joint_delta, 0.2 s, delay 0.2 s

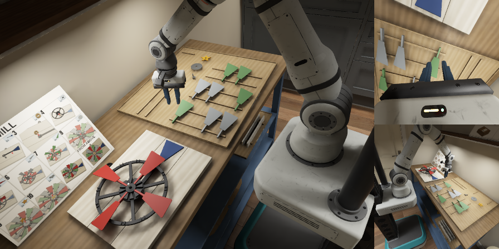R joints -10 27 108 1 45 68, 556 88 116, 0 1 -100, 86 52 1, 26. Torso joints 512. Base. Camera -30 615 744, 51 -50 -70, -78 -61 -13

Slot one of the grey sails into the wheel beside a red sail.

R609513489496495566500 B500500500
